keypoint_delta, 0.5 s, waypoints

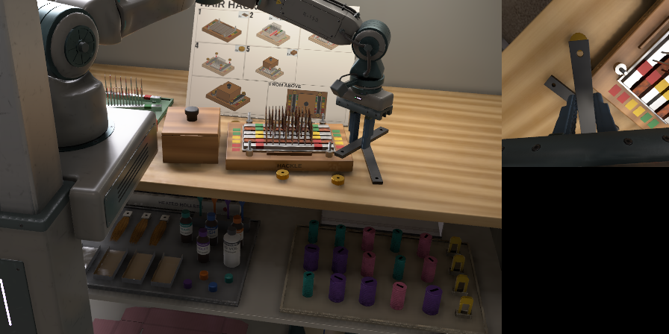R 247 639 1251, 0 100 0, -73 0 69, 21. Base. Camera 716, 1 49 87, 100 -2 0

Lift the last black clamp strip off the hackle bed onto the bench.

R566552417473499509529499493 B500500500
